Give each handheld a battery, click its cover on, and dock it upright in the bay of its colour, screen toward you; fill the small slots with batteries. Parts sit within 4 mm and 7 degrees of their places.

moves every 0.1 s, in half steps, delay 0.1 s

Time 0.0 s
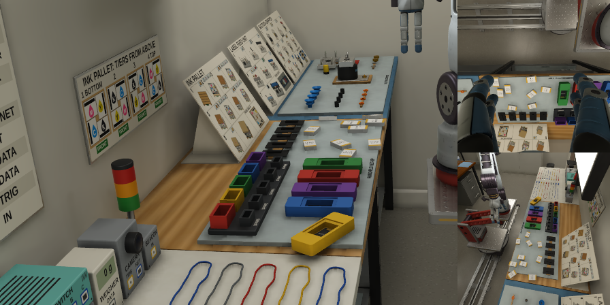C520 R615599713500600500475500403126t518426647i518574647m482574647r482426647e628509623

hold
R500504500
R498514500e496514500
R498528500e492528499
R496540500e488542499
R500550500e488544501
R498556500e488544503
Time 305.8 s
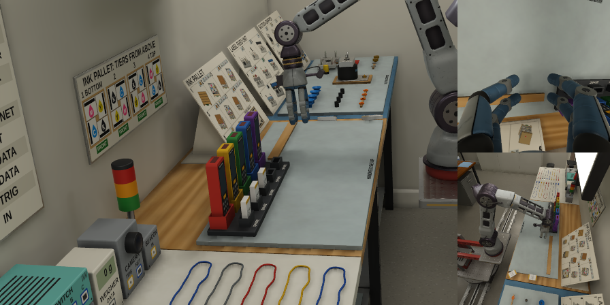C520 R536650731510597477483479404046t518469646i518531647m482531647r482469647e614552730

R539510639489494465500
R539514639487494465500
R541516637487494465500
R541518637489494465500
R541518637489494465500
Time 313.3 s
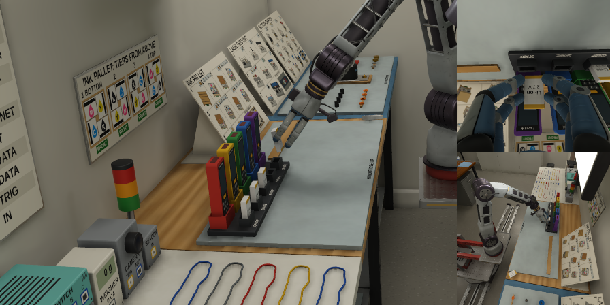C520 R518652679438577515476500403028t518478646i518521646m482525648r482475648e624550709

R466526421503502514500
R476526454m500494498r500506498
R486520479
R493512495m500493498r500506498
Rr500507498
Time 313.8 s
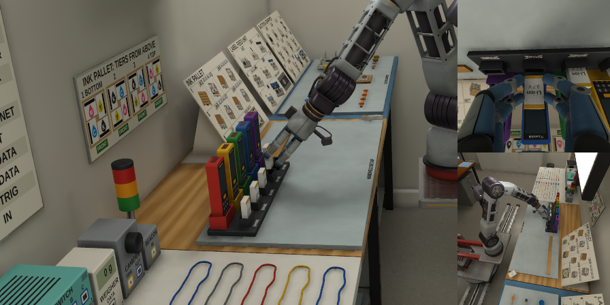C520 R512657668434573517475500403028t518478646i518522646m482525647r482476647e616554700

Rm500492497
hold
Rm500492497r500508498
Rm500491498
Rm500491498r500509498
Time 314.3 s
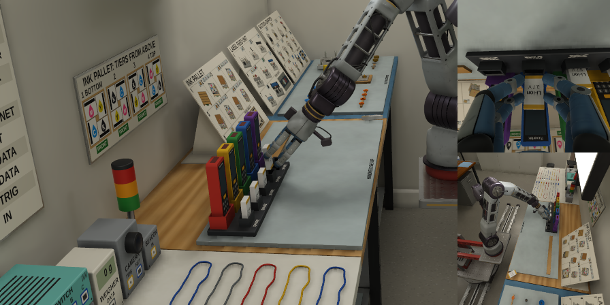C520 R512657668434573516475499403028t518478646i518522646m482524647r482476647e616554701

hold
Rm500490497r500510497
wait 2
R500502500502500500500m500489497r500511497
R498504498
R498504498502500500500
R498504500502500500500m500488497r500512497
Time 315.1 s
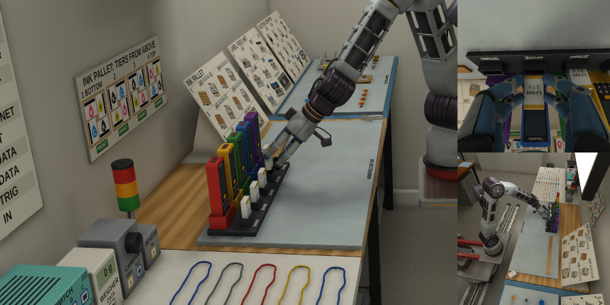C520 R512658668434573517475500403028t518478646i518522646m482524647r482476647e615554700

R498508500
R500512500m500487497r500513496
R500514500
R500514500
R500514500m500486496r500514496
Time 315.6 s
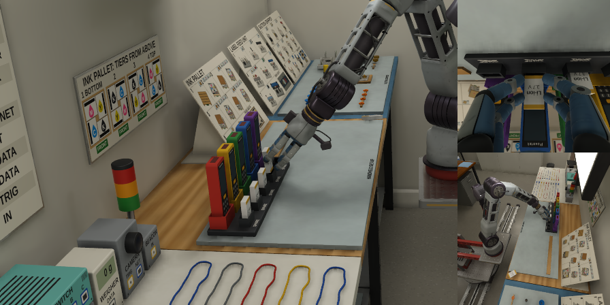C520 R512660668434573518475501403028t518478646i518522646m482524647r482476647e613555699

R502512500
R502512500
R500514500m500485496
R500514500r500515496
R500514500
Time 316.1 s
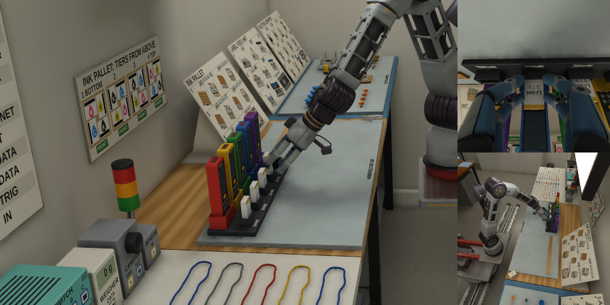C520 R512664668434573518475501403028t518478646i518522646m482524647r482476647e612556698

R500512500m500485495r500515495
R500508500m500484495r500516495
R500504500
hold
hold
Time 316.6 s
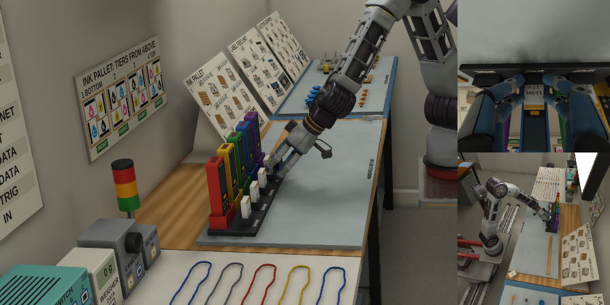C520 R512666668434573518475501403028t518478646i518522646m482524647r482476647e611556697

Rt500496500i500504500m500488495r500512495
Rt500493500i500508500m500492496r500508496
Rt500490500i500511500m500497496r500503496
Rt500491500i500509500m500500497r500501497
Rm500501498r500499499
Rt500498500m500503500r500498500
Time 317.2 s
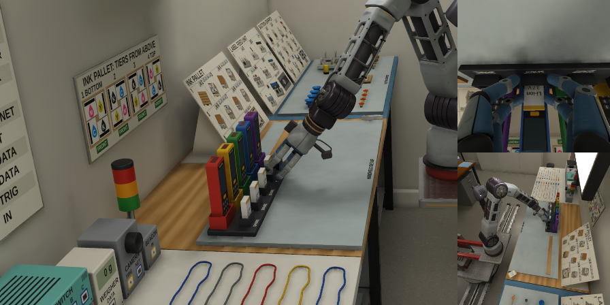C520 R512666668434573518475501403049t518467646i518532647m482525644r482475644e611556697

Rm500504501r500496501
Rm500505501r500495501
Rm500506502r500493502
Rm500505502
R500492500r500496501
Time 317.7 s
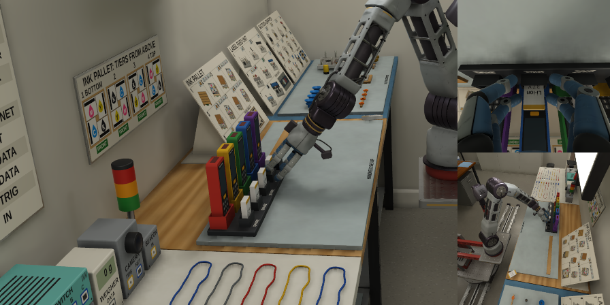C520 R512666668434573518475501403052t518466646i518534647m482531646r482469646e611556697

R500478500
R502464500t500503500i500497500m500498500r500502500
R506454501500498500500i500495499m500494499r500505499
R518450518499494492500t500501500i500499500m500499500r500501500
R536454545494488478500t500501500i500498500m500498500r500502500
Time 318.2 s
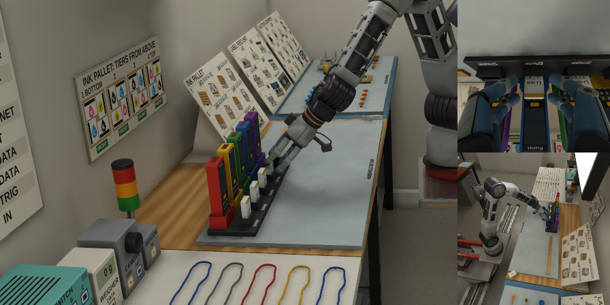C520 R513658668434573517476501403046t518469646i518531646m482530646r482469646e616553701

R549464570491482469500i500501500m500501500r500499500
R556472583491480465500r500500501
R561482589491480465500
R565486596493480465500
R568490606492478463500
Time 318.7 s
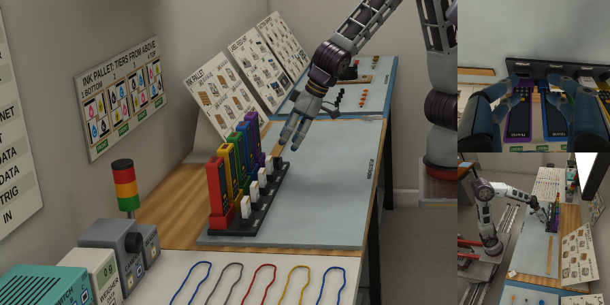C520 R526651686454589503491498400046t518469646i518531646m482531646r482469647e632548717

R571492612494478460500
R573494614496478460500
R573498616498478460500
R574500618498478462500
R572502620500480462500
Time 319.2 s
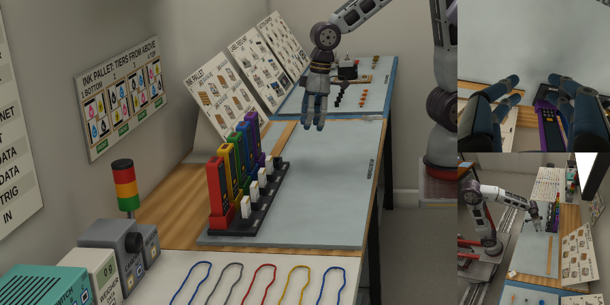C520 R545649714484599493508494401047t518469646i518531646m482531646r482469647e640547723

R574502620502480462500
R572506620504480461500
R574508620506480461500
R574510620506480461500
R574510620509480463500
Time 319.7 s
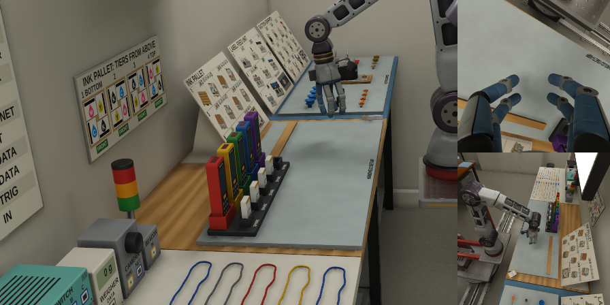C520 R564650743516598493523490403047t518469646i518531646m482531646r482469647e636547726

R574514620509480463500
R574516618511480463500
R574520618511480463500
R576522617511480465500
R573528614511482469500
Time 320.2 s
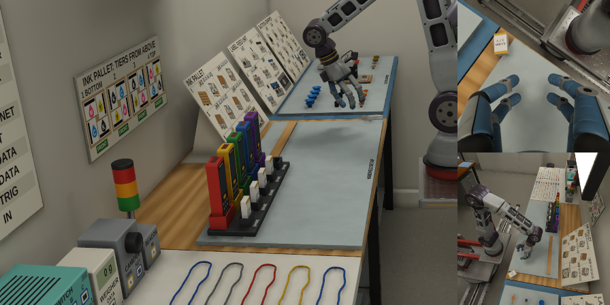C520 R583654772544590503535486408047t518469646i518531646m482531646r482469647e627549734

R571534608513482471500
R561538589510488479500
R546538566
R530532539504498496500
R516524519
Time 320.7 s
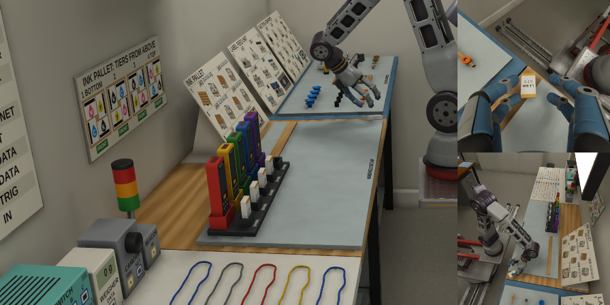C520 R599662794557581512541484410047t518469646i518531646m482531646r482469647e621552743

R507512507
R502504502
hold
hold
hold
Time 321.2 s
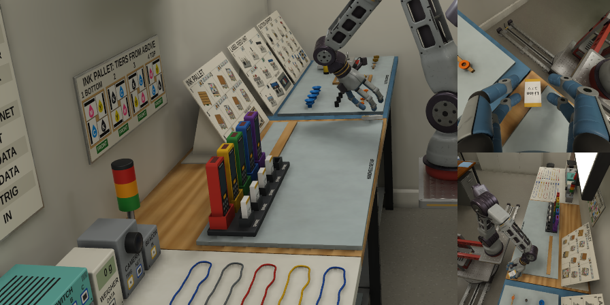C520 R600664795558580514542485410047t518469646i518531646m482531646r482469647e620552743

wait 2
R500506500
R500512500498500500500
R500518500496500498500
R502522502496500498500
R502524500
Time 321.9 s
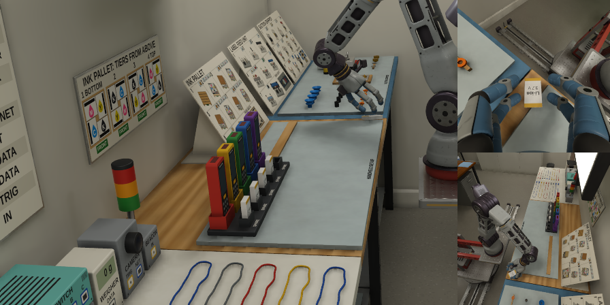C520 R600668795559580512542483411047t518469646i518531646m482531646r482469647e618553745

R502522500498500500500
R500520500
R500516500
hold
hold
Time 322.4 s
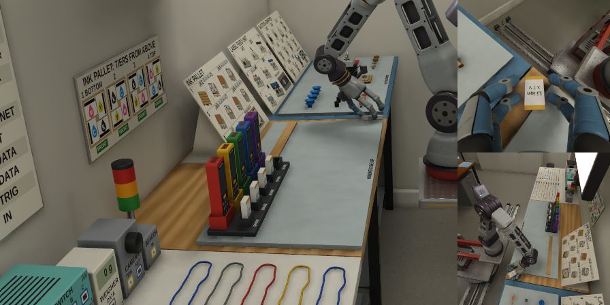C520 R600672795559580511542482411047t518469646i518531646m482531646r482469647e616554747

hold
Rt500503500i500497500m500497500r500504499
Rt500505500i500494500m500496500r500506499
Rm500496500
Rt500505500m500496500r500505500
Rt500505500i500496500m500496500r500504500
Ri500496500m500496500
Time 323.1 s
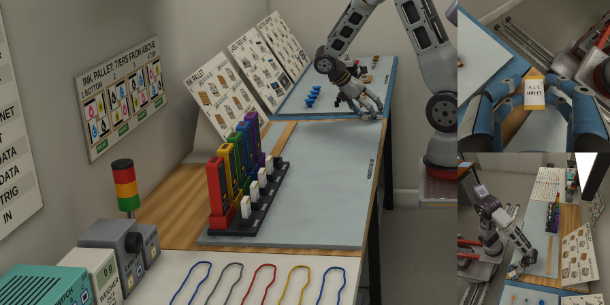C520 R600672795559580511542482411035t518475646i518526646m482526646r482475646e616554747

Rt500501500i500499500m500499500r500501500
Rt500503499i500495499m500494498r500506498
Rt500506498i500491498m500489497r500512497
Rt500507498i500489497m500487496r500513496
Rt500505498
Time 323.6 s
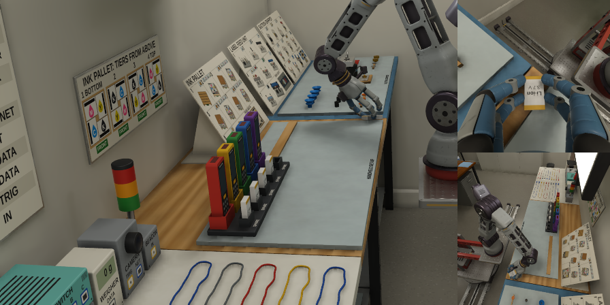C520 R600672795559580511542482411018t518483645i518516644m482525646r482477646e616554747

Rt500495502i500506502m500497501r500501501
hold
Rm500496501r500502501
R500498500m500495500
Rm500494499r500504499
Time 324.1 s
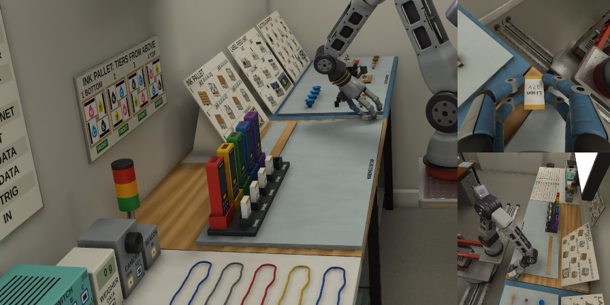C520 R600672795559580511542482411028t518478647i518522646m482525648r482475648e616554747

Rr500505499
Rm500494498
Rr500506498
Rm500493498
Rr500507498
R500496500m500493498
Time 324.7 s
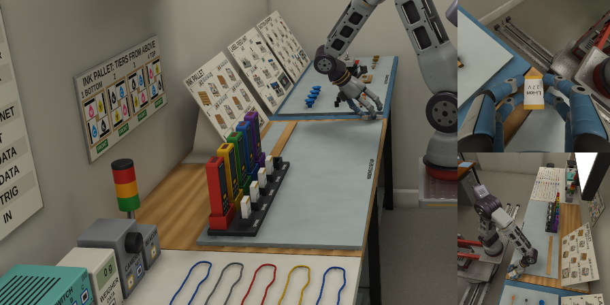C520 R600672795559580511542482411028t518478647i518522646m482524647r482475647e616554747

R498486500m500492498r500508498
R496472498
R482454484497506508500m500492497r500509497
R466442463494514521500m500491497
R446440437491520533500r500510497
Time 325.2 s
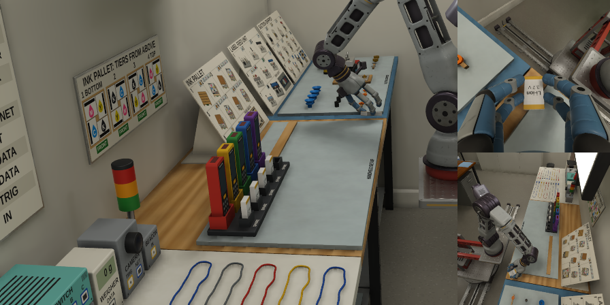C520 R598665793556582509540482410028t518478647i518522646m482524647r482476647e622551742

R433450414490524541500r500510497
R424458401490526543500m500490497r500511497
R424466395490528545500
R423474391492526545500
R425480389494526545500m500489497r500512497
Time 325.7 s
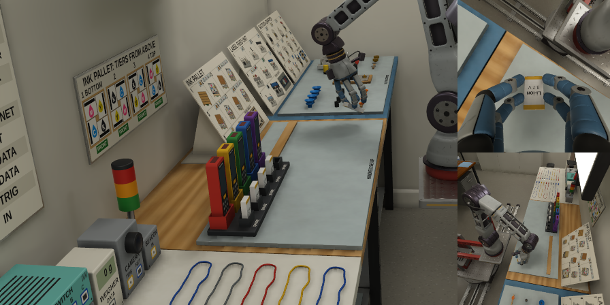C520 R580654770524597494526488404028t518478647i518522646m482524647r482476647e637547729

R423484389494526543500
R423486389496526543500
R423488389498524542500m500488497r500513497
R423492387500524542500
R423494387502524542500r500514496
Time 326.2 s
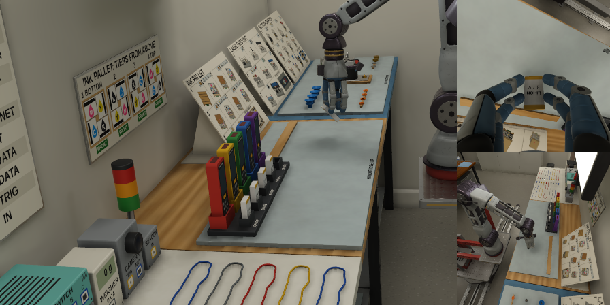C520 R559650743487599492509493401028t518478647i518522646m482524647r482476647e649547722

R425496389502524542500m500487496
R430498396504522538500
R435502406505520534500m500486496r500514496
R440504415505518532500
R446504423505516530500
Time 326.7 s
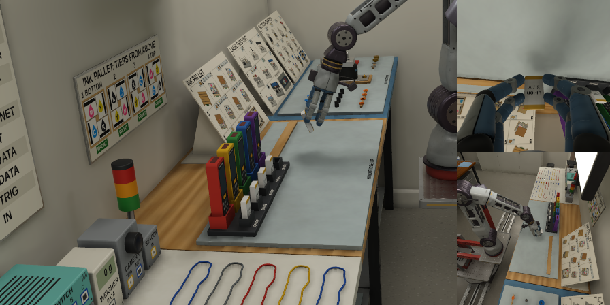C520 R541650717457590502491498400028t518478647i518522646m482524647r482476647e650547723

R451506428504514526500m500485495r500515495
R451508432504512524500
R449510433504512524500
R449514433506512524500m500484495r500516495
R450516435506512522500
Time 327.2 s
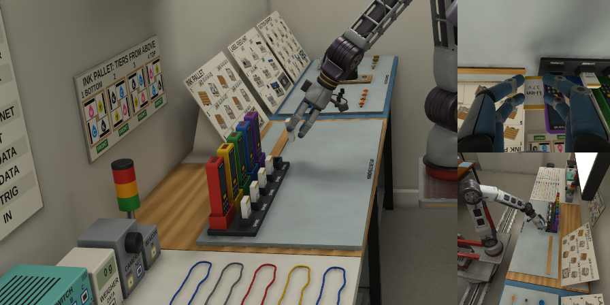C520 R528651700440579512480500402028t518478647i518522646m482524647r482477647e636547718

R452520444504508516500
R460524458m500483495
R474524476
R487516489r500517494
R496508498
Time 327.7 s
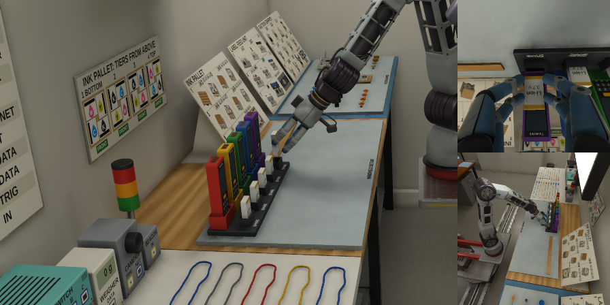C520 R518657690434573517475500403028t518478647i518522646m482524647r482477647e624550711

Rm500482494
Rr500517494
hold
Rm500481494r500518494
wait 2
R500502500m500480493
R500504500
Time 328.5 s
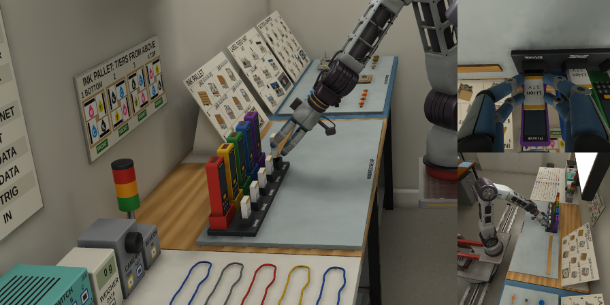C520 R518657690434573517476500403028t518478647i518522646m482524647r482477647e624550711

R502506500r500519493
R502504500m500479493
R502508500
R500510500
R500514500
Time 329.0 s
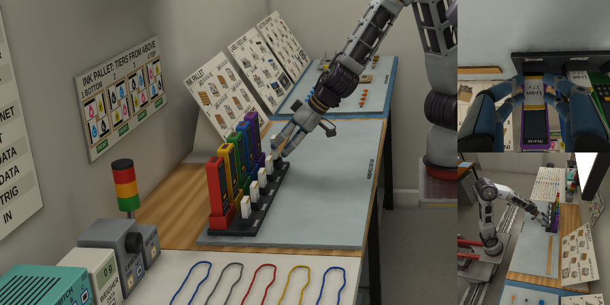C520 R518659690434573517476500403028t518478647i518522646m482524647r482477647e623550711

R500514500m500478492r500520493
R500514500
R500512500
R500512500m500477492
R500514500
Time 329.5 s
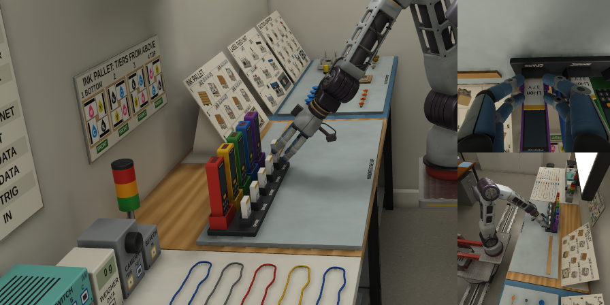C520 R518663690434573517476500403028t518478647i518522646m482524647r482477647e621551709

R500514500r500521493
R500514500
R500512500m500477492
R500508500m500476491
R500504500r500522492
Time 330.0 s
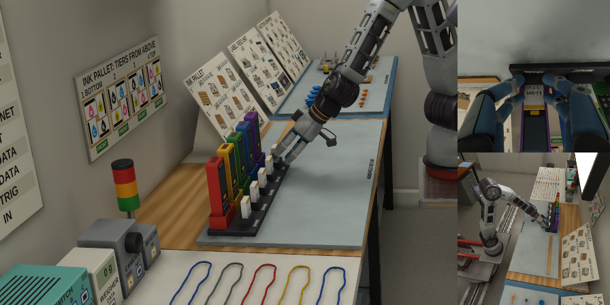C520 R518666689434573517476500403028t518478647i518522646m482523647r482477647e618552708

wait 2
Rt500498500i500502500m500478492r500520492
Rt500495500i500505500m500481493r500517493
Rt500491500i500509500m500486494r500512494
Rt500490500i500510500m500490495r500508495
Ri500508500m500493495r500506496
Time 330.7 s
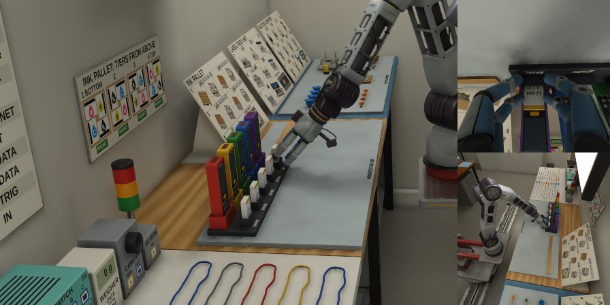C520 R518666689434573517476500403041t518471647i518528646m482523646r482476646e618552708

Rm500495496r500505497
Rm500497497r500503498
Rm500499499r500502499
Rm500501500r500501500
Rm500502501r500499501
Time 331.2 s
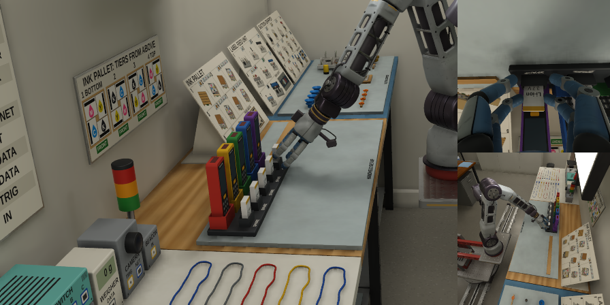C520 R518666690434573517476500403052t518466647i518534646m482524643r482475644e618552708

R500496500m500503502r500497502
R500486500m500504502r500496502
R500472500m500506502r500493502
R502458500t500496500i500504500m500510501r500491501
R508448497t500493500i500507500m500512501r500488500
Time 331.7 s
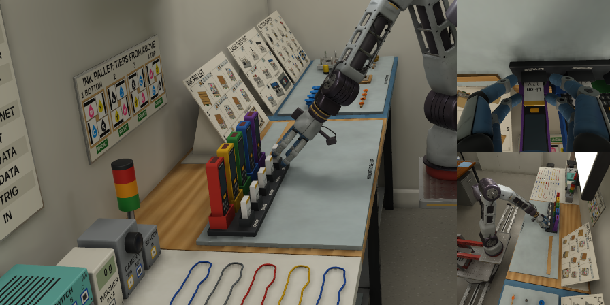C520 R518662690434573517476500403052t518466647i518534646m482530646r482469646e622550710

R529438493t500492500i500509500m500511500r500489500
R551434487t500494500
R575436483m500504500
R582446478r500499500
R575462481
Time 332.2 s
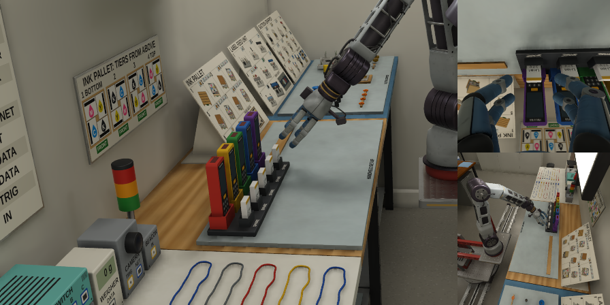C520 R529647687434573516476500403070t518457647i518543646m482542646r482457647e640547718

R557480487
R533494493
R516502496
R504504498
hold
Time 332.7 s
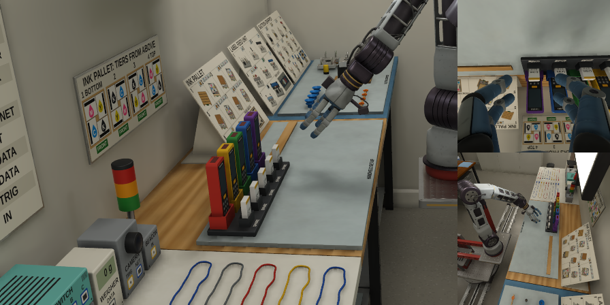C520 R540643684434573517476500403070t518457647i518543646m482543647r482457647e645547721

hold
hold
hold
hold
hold
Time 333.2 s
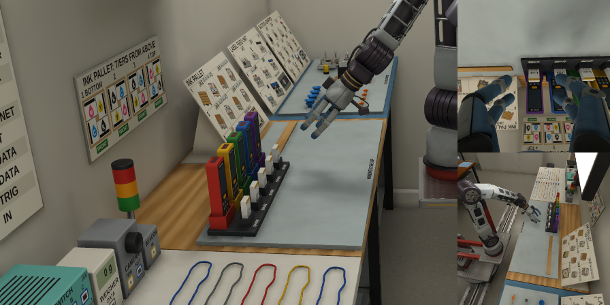C520 R540643684434573517476500403070t518457647i518543646m482543647r482457647e645547721

hold
hold
hold
hold
hold
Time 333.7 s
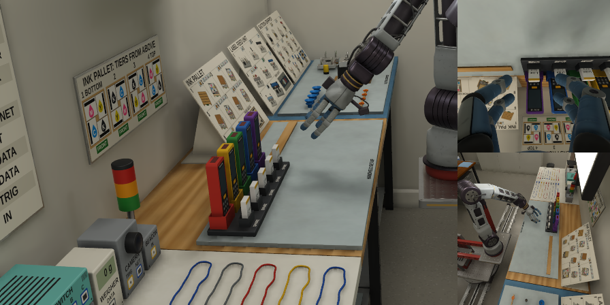C520 R540643684434573517476500403070t518457647i518543646m482543647r482457647e645547721

done
